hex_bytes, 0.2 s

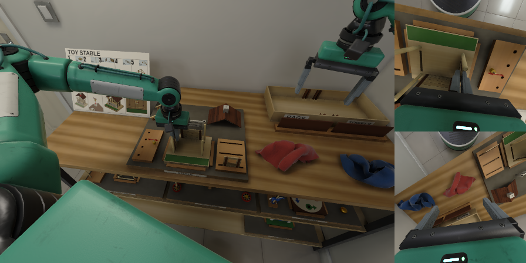R 339 260 387, 0 100 1, -90 0 44, 110. L -85 493 437, 0 100 0, -99 0 14, 4. Camera 574, 0 72 69, 100 0 0

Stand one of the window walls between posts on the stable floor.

800800800800800800000800800800800800800C2F
